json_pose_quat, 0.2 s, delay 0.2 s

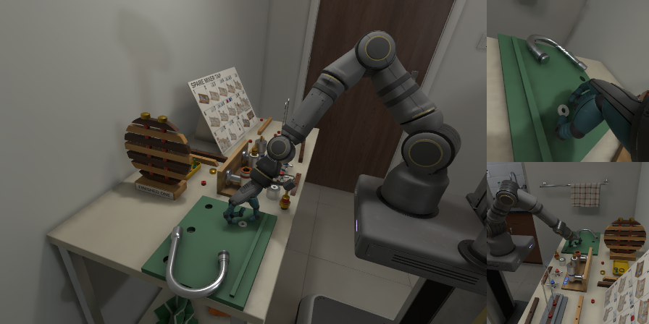R 454 194 18, -12 16 -98, 81 59 0, 18, tips 13 18 91, 14 61 91, 6 37 63. Base. Camera 303 693 493, 27 -83 -49, -94 -34 6
{"arm": {"position": [0.454, 0.194, 0.018], "rotation": [0.090, -0.452, -0.886, -0.045], "gripper": 0.018, "thumb": [0.013, 0.018, 0.091], "index": [0.014, 0.061, 0.091], "middle": [0.006, 0.037, 0.063]}, "base": [0.000, 0.000, 0.000]}

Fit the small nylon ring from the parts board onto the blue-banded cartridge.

{"arm": {"position": [0.454, 0.194, 0.012], "rotation": [0.090, -0.453, -0.886, -0.045], "gripper": 0.015, "thumb": [0.014, 0.021, 0.090], "index": [0.014, 0.058, 0.091], "middle": [0.006, 0.037, 0.062]}}
